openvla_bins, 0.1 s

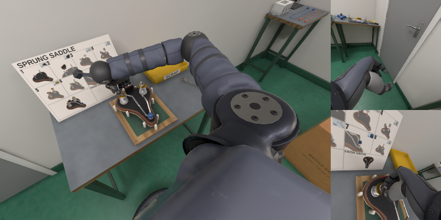R -215 -89 675, -1 60 80, 6 -80 60, 1, tips 14 35 124, 17 58 126, 7 44 71, -10 40 63, -22 41 57. L -566 285 395, -32 -14 94, 90 -35 26, 19, tips 15 -23 125, 15 -70 125, 7 -44 74, -10 -41 66, -21 -39 60. Base. Head -50 53. Camera 1418, 0 -59 -80

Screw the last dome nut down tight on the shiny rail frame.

128 128 128 128 128 128 19 128 127 128 128 129 128 128 128 128 128 128 128 128 128 128 128 128 128 128 128 128 52 128 128 128 128 128 128 128 128 128 128 128 128 128 128 128 128 128 128 128 128
